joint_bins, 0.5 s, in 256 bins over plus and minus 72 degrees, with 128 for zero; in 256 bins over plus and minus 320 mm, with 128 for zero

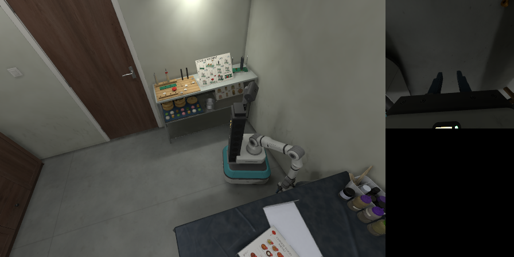R joints 50 58 117 -81 26 18, 267 -393 206, -32 -29 -90, 25 -94 21, 34. Torso joints 22. Base. Camera -355 -1097 2014, -13 66 -74, 99 7 -11

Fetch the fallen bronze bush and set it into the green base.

128 155 92 102 140 108 80 128 128 128 128
